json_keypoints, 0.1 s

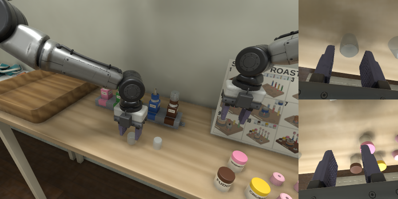R 110 -330 149, 0 0 -100, 0 -100 0, 42. L 19 -28 52, 0 1 -100, 0 -100 -1, 44. Base. Camera -349 -199 422, 82 25 -51, 33 -94 6
{"right": {"points": [109.6, -330.1, 269.2, 109.7, -298.7, 149.3, 109.4, -360.7, 149.0]}, "left": {"points": [19.5, -28.8, 172.4, 19.1, -60.4, 52.2, 19.2, 4.1, 52.6]}, "base": [0.0, 0.0, 0.000]}

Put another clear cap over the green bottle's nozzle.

{"left": {"points": [26.9, -28.8, 166.0, 26.5, -60.3, 45.8, 26.6, 4.1, 46.2]}, "base": [0.0, -0.1, 0.000]}
